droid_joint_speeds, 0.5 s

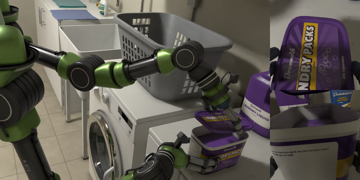R joints 39 8 124 -102 86 -132, 592 -384 909, 99 -1 -14, -1 -100 0, 90, tips 0 -54 145, 12 54 147, -12 53 147. L joints -50 78 42 6 -70 128, 646 -382 1014, 54 -1 -84, -1 -100 0, 106, tips 0 62 145, 12 -61 147, -12 -61 147. Torso joints 364. Camera 70 -858 1455, 42 77 -47, 90 -44 9

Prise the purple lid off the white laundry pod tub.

[0.00, 0.00, 0.00, 0.00, 0.00, 0.00, 0.41, 0.000, 0.000, 0.000, 0.000, 0.000, 0.000, 0.000, 0.000, 0.000, 0.22, -0.15, 0.32, 0.11, -0.18, -0.22, 0.28, 0.000, 0.000, 0.000, 0.000, 0.000, 0.000, 0.000, 0.000, 0.000, 0.000]
